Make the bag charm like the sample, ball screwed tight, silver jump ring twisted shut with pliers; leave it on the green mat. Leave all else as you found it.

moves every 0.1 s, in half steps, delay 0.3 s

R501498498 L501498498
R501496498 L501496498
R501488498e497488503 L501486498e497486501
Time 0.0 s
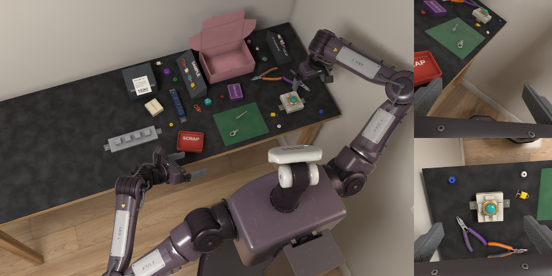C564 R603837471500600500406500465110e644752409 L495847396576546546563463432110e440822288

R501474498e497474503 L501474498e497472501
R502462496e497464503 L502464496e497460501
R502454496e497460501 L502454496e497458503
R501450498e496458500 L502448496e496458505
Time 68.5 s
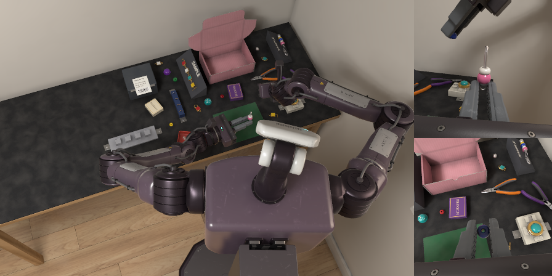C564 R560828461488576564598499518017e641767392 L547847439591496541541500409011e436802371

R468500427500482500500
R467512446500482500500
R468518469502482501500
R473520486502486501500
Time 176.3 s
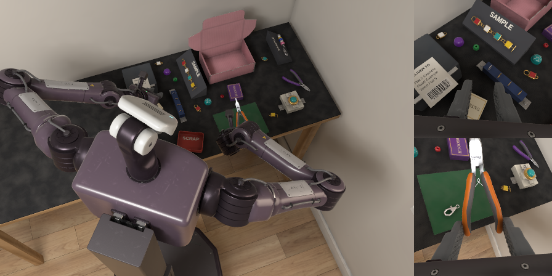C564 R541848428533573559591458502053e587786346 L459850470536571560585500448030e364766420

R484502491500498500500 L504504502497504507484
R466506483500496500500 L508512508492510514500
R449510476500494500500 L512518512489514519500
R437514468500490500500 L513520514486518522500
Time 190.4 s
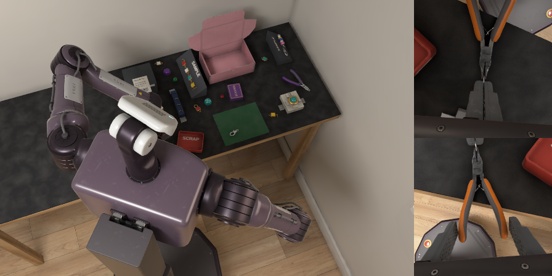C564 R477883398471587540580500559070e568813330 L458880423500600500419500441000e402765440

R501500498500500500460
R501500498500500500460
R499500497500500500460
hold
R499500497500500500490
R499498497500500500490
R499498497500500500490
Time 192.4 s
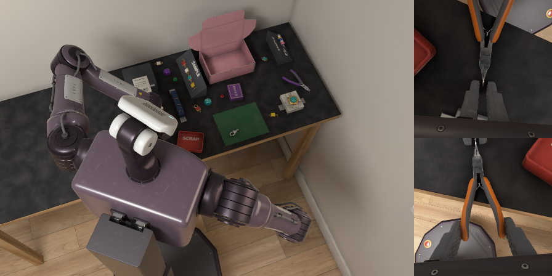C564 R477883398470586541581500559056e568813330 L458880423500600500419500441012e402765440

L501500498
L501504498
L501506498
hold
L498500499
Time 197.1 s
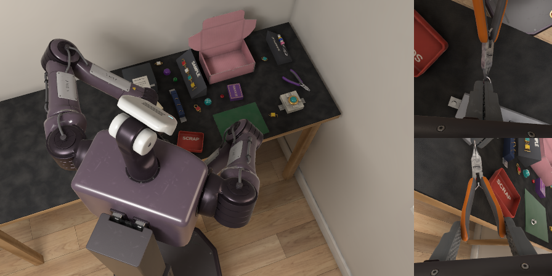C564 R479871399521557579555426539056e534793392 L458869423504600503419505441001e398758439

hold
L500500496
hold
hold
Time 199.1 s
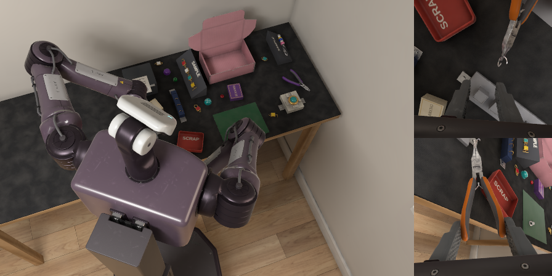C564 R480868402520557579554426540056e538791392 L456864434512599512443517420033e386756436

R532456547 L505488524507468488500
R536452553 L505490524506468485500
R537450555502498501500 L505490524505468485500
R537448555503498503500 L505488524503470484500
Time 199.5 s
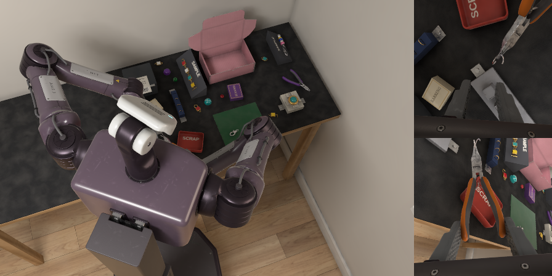C564 R486860411520557580554426540056e550785391 L457862439516596521466525409033e382756434

R537448555 L505488524503470484500
R539450556504498502500 L505488524503470482500
R541452557 L505488524503470482500
R541452557504496502500 L503488523503470484500
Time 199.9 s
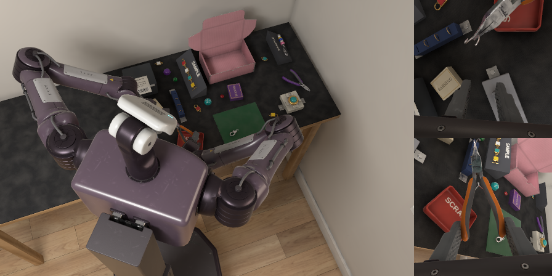C564 R495849424518557580555426540056e565777385 L457860445521594528493530405033e377758431

R541454557505494504500 L503490523503470484500
R540454559508494508500e544482454 L505490524503470482500
R542458560509492508500e540472458 L504488526503470482500
R543464558510488511500e536460463 L503488523503470484500
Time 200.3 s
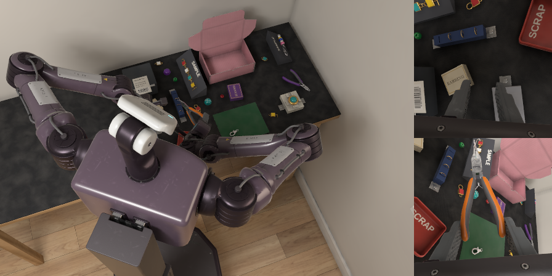C564 R502840436515556582555426540056e574773378 L458858450526590534516531406033e373759429

R538476549511482516500e528454471 L502488525503470482500
R531490535514480519500 L502488525502472479500
R522498520515480520500 L503488523501474478500
R514508508513478521500e517508466 L504488521501474478500
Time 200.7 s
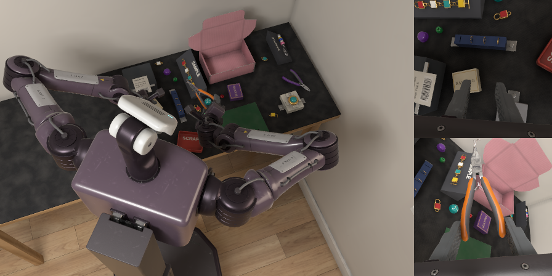C564 R512832450502550586558429540056e584764367 L459855457529585544544529415033e370761426

R509514500512478523500e517528460 L505488524501474477500
R507514494512480523500e515536461 L503488523500474476500e492504492
R503514493512480523500e508538466 L503488523500476476500
R501512492512480523500e503528477 L503488523501478478500
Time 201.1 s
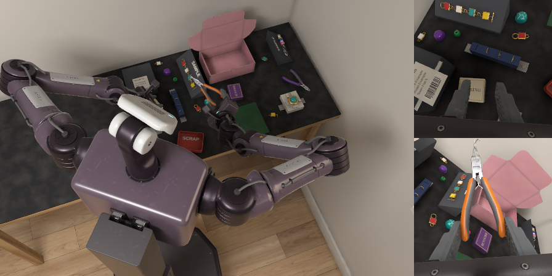C564 R516833454480540590562434543056e588764360 L460853463533579551565520427033e367762424

R501512492512480523500 L501492518500480480500
R501508492512482523500 L502490516501482483500
R501504492513484525500 L501492513499484487500
R503502493515486526500 L500494509500488489500
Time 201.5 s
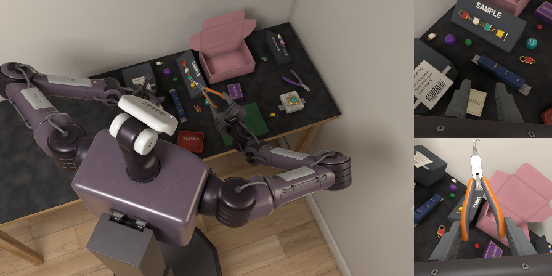C564 R517836453463528588566441547056e589769355 L460851468537574556578508438033e365763423

R504500495517490527500 L500496504501494494500
R506498496517492527500
R506494496516496524500
R509492500516502522500
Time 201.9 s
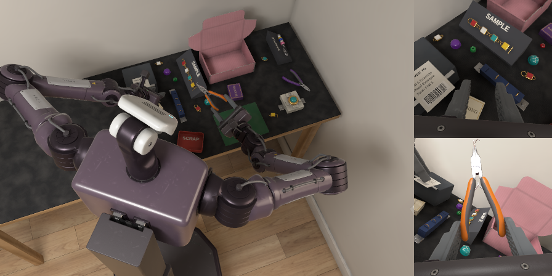C564 R518837452449511585571449549056e589775353 L461850471537571560585500447033e365764422

R508492501516506522500 L499498497
R508492501515506520500
R507492499513506516500
R507494499511506516500
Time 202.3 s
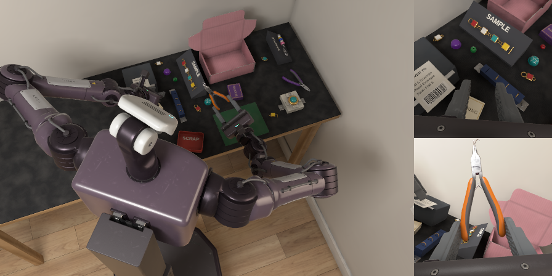C564 R520836452448488585580458543056e583787354 L461850471538571560585500447033e365764422

R507494499511504516500
R504494500510502513500
R503496499
R501498498502502501500
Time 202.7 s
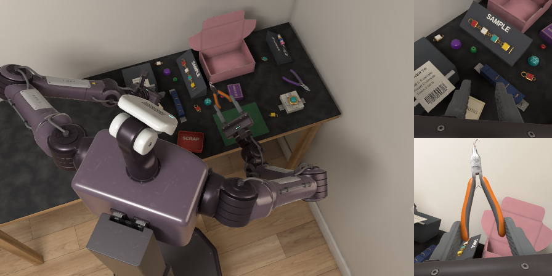C564 R521835452453476585586464537056e580793354 L461850471538571560585500447033e365764422

hold
hold
B501499499
B505493493
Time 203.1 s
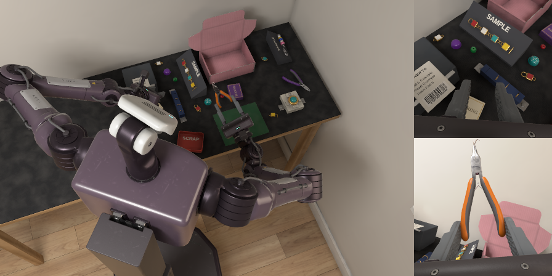C564 R522835452456471585588466534056e577797354 L461850471538571560585500447033e365764422

B511482484
B515475478
B514478481
B508489490
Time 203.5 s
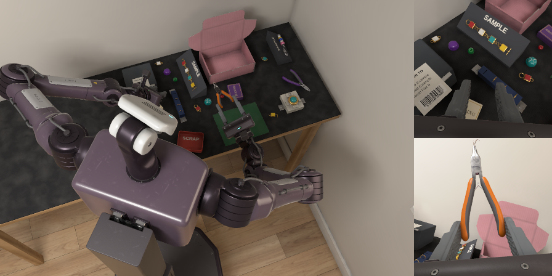C564 R527834452457471586588466532056e582797353 L466850472539570559583499445033e371764425

hold
B499501500
B500500499
B501498498
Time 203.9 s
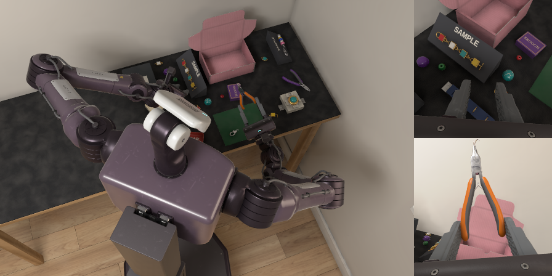C564 R543836451461471587590467529056e590797350 L483850473540571557581501442033e382764430

R515504500499500502500 B502496497
B504494495
B504494495
B504494495
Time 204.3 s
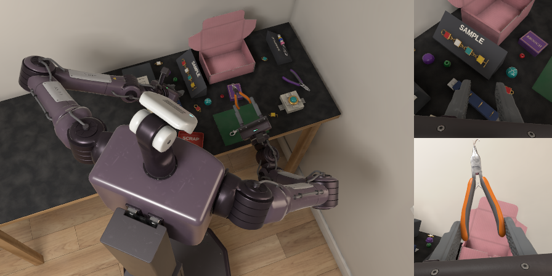C564 R540834451461471587590466529056e590797350 L480850473542571557581500442033e382764430

B504494495
B505493494
B505492493
R504500500 B505492493
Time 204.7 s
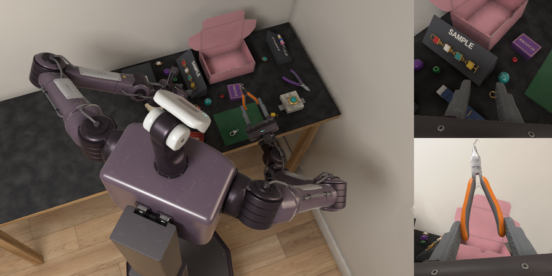C564 R546835450462471588590467527056e593797348 L487850474542571557580500440033e387764432

B505492492
B505491492
B506491492
B506491493
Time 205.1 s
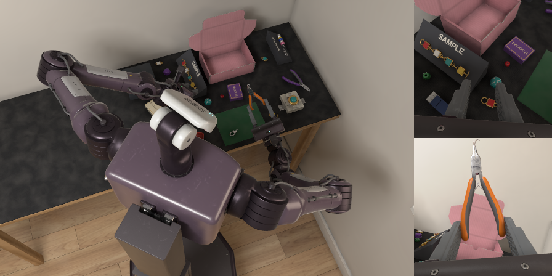C564 R554835449465471589591466525056e599797346 L495850474544571556579500438033e394764435

B506492493
B505492492
B505492492
B505491493
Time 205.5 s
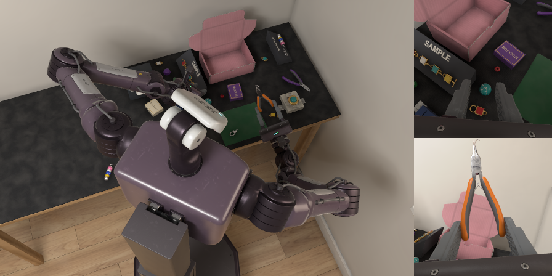C564 R561835448467471590591466523056e604797344 L503850474545571555577500437033e401764438

B505492493
B505493493
B505493494
B504493495
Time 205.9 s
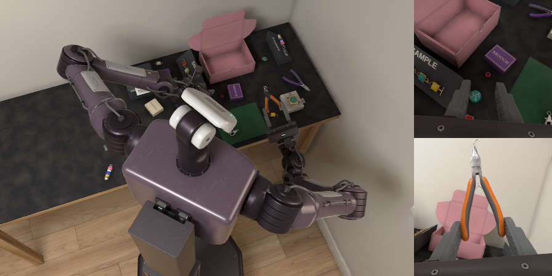C564 R568835446469471590592466521056e608797341 L510850474546571554576500435033e408764440

B504494495
B504495495
B503496496
B502496497
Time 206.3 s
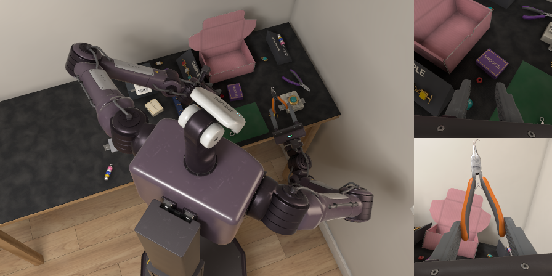C564 R574835445470471591592466519056e612797339 L516850474547571553575500433033e413764442

B502497497
hold
B500499499
hold
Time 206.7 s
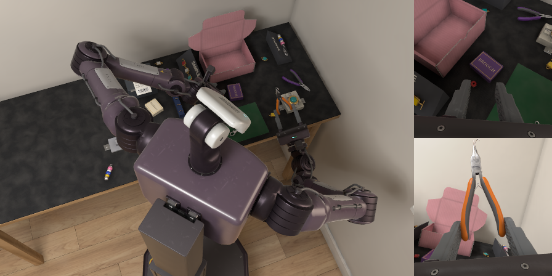C564 R577835445471471591592466518056e613797338 L520850474548571552574500433033e416764443

hold
B501500499
hold
B501499499
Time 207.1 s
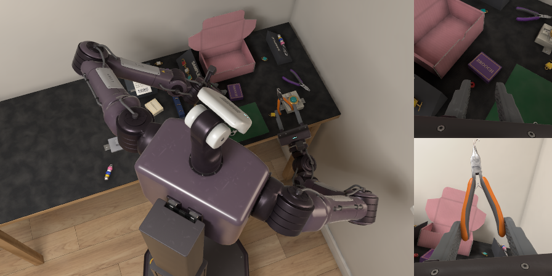C564 R577835444472471591592466518056e614797338 L520850474548571552574500432033e417764443

B501498499
B501498499
B501498498
B501498498
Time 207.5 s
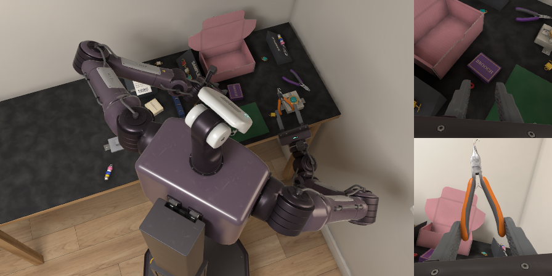C564 R578835445472471592592466518056e614797338 L521850474548571552573500432033e418764443

B502497498
B502497498
B502497497
B502497497
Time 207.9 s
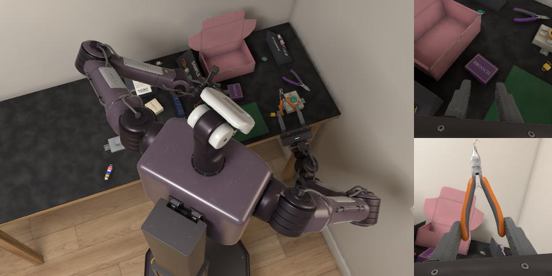C564 R580835444472471592593466517056e615797337 L523850474548571552573500432033e419764444

B502497497
B502496497
B503496496
B503496496
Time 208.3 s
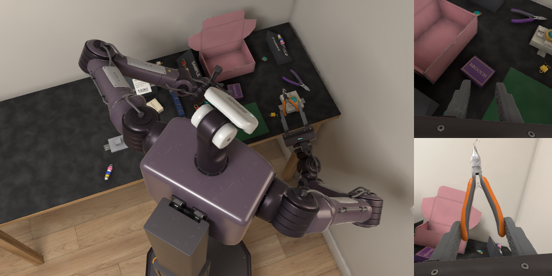C564 R582835443473471592593466517056e617797336 L526850474549571551573500431033e422764444

B503496497
B502496497
B503496496
B503496496
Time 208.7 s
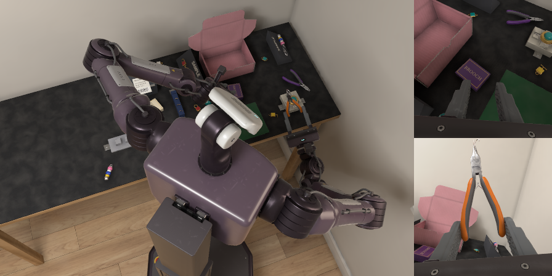C564 R586835442474471592593466515056e620797335 L530850473549571551572500430033e426764445

B503496496
B503495496
B503495496
B503496496
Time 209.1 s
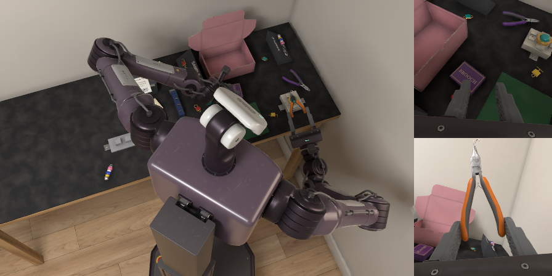C564 R589835442475471592593466514056e621797334 L533850473550571550571500430033e429764446

B503496496
B502495496
B502495496
B503496496
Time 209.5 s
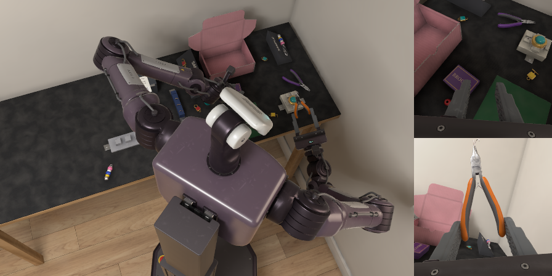C564 R593835440477471593593466513056e624797332 L538850473551571549570500429033e433764447

B503496497
B503496497
B503496496
B502497496
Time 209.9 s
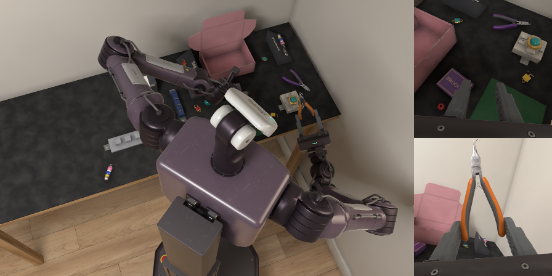C564 R596835439478471593593466512056e626797331 L541850472551571549569500428033e436764448

B502497497
B502497497
B502497497
B502497498
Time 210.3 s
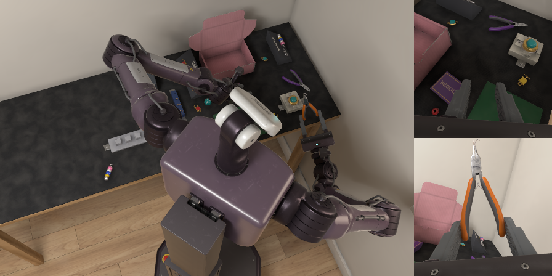C564 R599835438479471593594467511056e628797330 L545850472552571548568500427033e439764449

B502497498
B502497498
B501498498
B501498498
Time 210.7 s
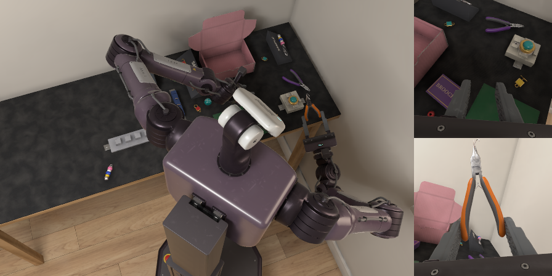C564 R602835438479471593594466510056e630797329 L547850472552571548568500427033e442764449

hold
B501499499
hold
B501499499
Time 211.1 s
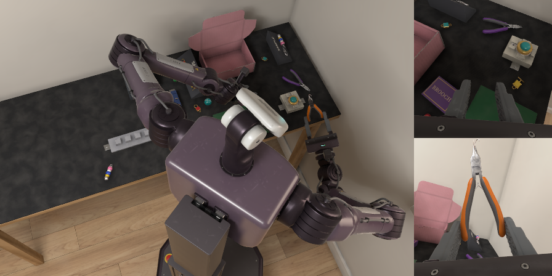C564 R604835437480471594594466510056e631797328 L550850471552571548567500426033e444764450

hold
B501498498
B506489491
B515477480
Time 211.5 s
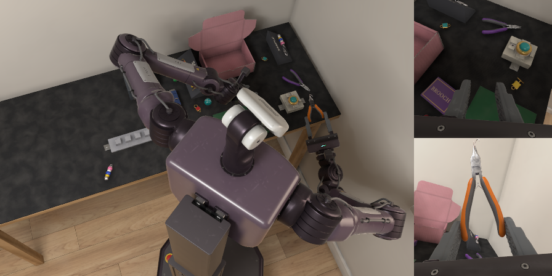C564 R604835437480471594594466510056e631797328 L550850471552571547567500426033e445764450

B521468472
B521466470
B516473477
B508488489
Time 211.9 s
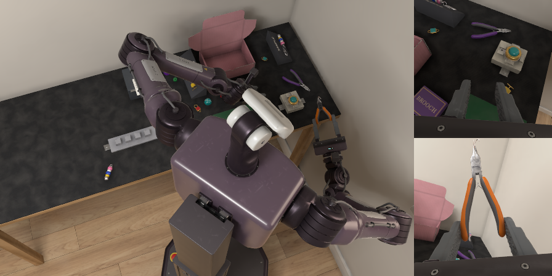C564 R614834433484471594594466506056e637797324 L562850469555570545564499423033e454764452

hold
hold
hold
hold
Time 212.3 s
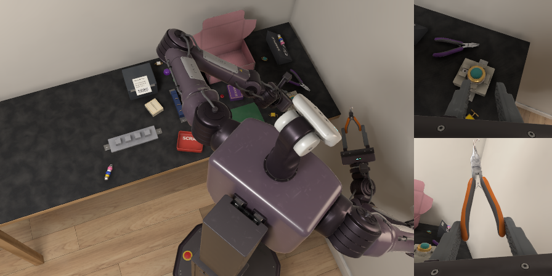C564 R636836425490471595594467500056e649796314 L586850465556571542559501420033e475764455

hold
hold
hold
hold
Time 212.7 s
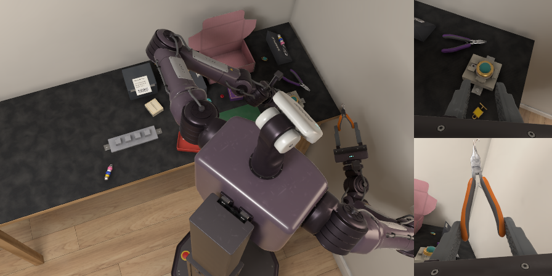C564 R632835426489471595594466501056e648797315 L581850466557571542560500420033e474764455

hold
hold
hold
hold
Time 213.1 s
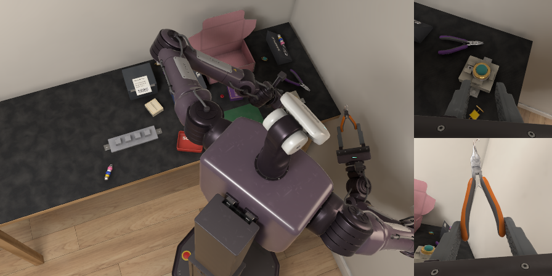C564 R632835426489471595594466501056e648797315 L581850466557571542560500420033e474764454

hold
L477508488494500508500
L454520476488500517500
L437528468484500521500
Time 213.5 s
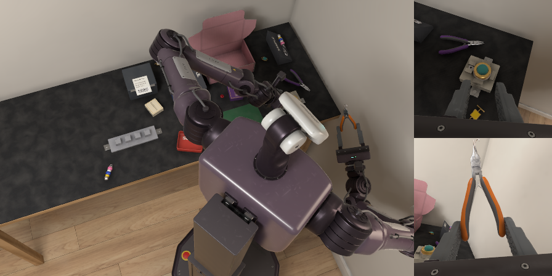C564 R632835426489471595594466500056e648797315 L582850466557571542560500420033e474764455

L426534464481500524500
L423536460479500528500
L422536460478500530500
L421536461478500530500
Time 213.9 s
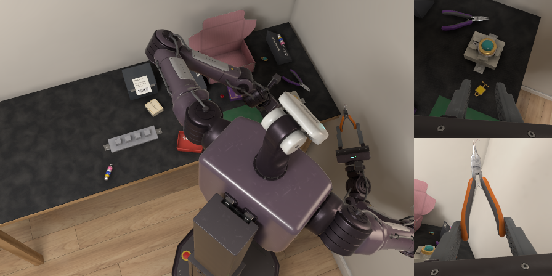C564 R632835426489471595594466501056e648797315 L569856459545583533560500420033e470763453

L420536459478500530500e506496502
L422534460479498528500e507498503
L426530464482498527500e507500505
L432526466483500525500
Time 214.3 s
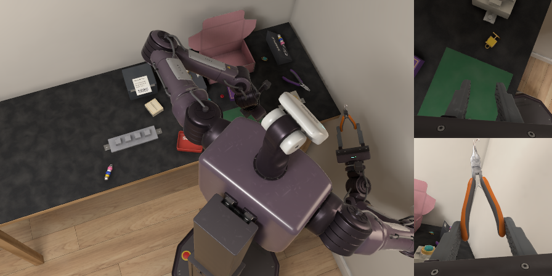C564 R632835426489471595594466500056e648797315 L551864451525595518560500420033e469762452

L442522468484500521500
L452520475488500519500
L463514480490500513500
L479508489495500507500
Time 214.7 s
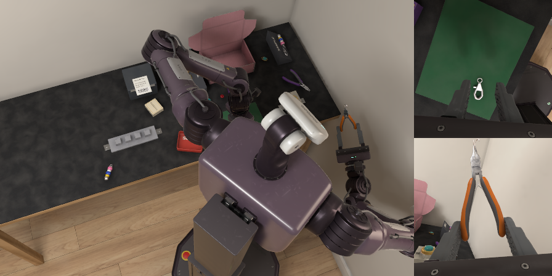C564 R632835426489471595594466500056e648797315 L538870444508599506560500420033e469762452

L493502495
L499498497
hold
hold
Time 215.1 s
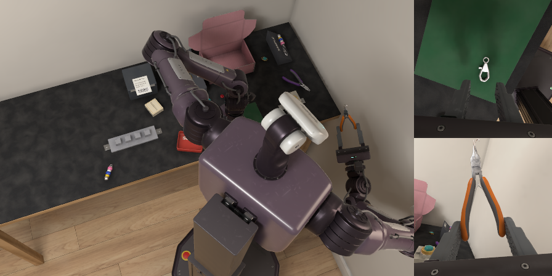C564 R632835426489471595594466500056e648797315 L531873441500600500560500420033e469763452

hold
L501498498
L503498499
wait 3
L501520498
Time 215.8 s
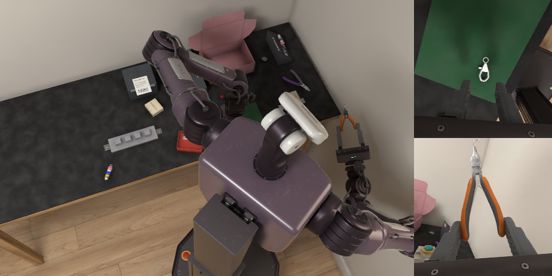C564 R632835426489471595594466500056e648797315 L532873441500600500560500420033e470763453

L503540499500502500500
L503540499
L501530498
L499516497
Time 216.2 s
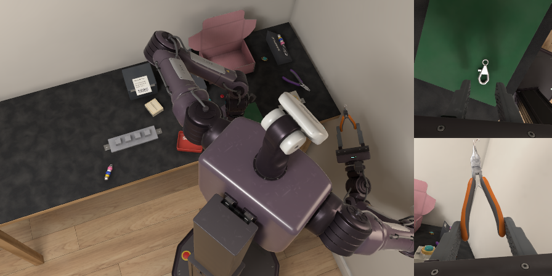C564 R632835426489471595594466500056e648797315 L532877441500600500560500420033e472765453

L499504497500500500500
hold
hold
L498498499500500500495
